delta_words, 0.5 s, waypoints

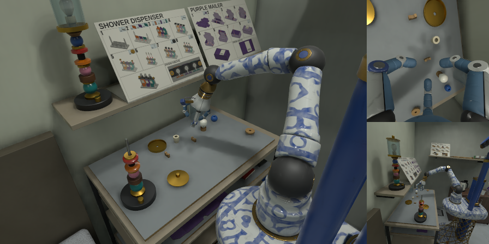R 17 566 898, -33 93 18, 13 -15 98, 52, tips 0 -33 135, 29 17 135, -30 17 134. Base. Camera 734, -3 54 84, 100 5 0

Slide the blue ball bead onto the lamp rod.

R right 113 down 56 away 159 tipaway 2 cw 19 open 1t500500500i501500499m500500500 B500500500
